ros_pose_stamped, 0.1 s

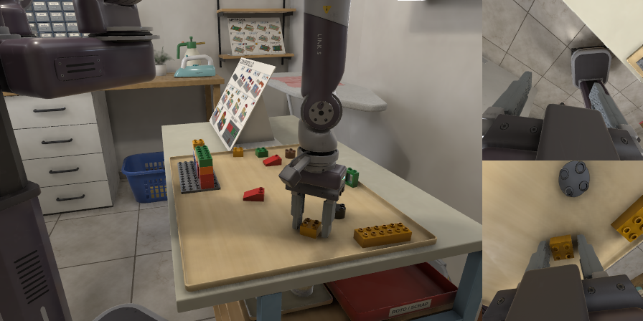R 173 -513 21, 0 1 -100, 2 -100 -1, 46. L 411 261 312, -1 0 -100, -27 -96 0, 94. Base. Camera -341 -677 362, 79 49 -37, 52 -85 -2
right_pose: {position: {x: 0.1733, y: -0.5129, z: 0.0211}, orientation: {x: -1.000, y: -0.011, z: 0.001, w: 0.003}}
right_gripper: {position: 0.0460}
left_pose: {position: {x: 0.4106, y: 0.2607, z: 0.3119}, orientation: {x: -0.991, y: 0.137, z: 0.003, w: 0.000}}
left_gripper: {position: 0.0940}
base: {forward: 0.0000, left: 0.0000, turn_left: 0.000}

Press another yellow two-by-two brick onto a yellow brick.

right_pose: {position: {x: 0.1729, y: -0.5125, z: 0.0210}, orientation: {x: -1.000, y: -0.011, z: 0.001, w: 0.002}}
left_pose: {position: {x: 0.4104, y: 0.2611, z: 0.3118}, orientation: {x: -0.991, y: 0.137, z: 0.003, w: 0.000}}
base: {forward: 0.0000, left: 0.0001, turn_left: 0.000}
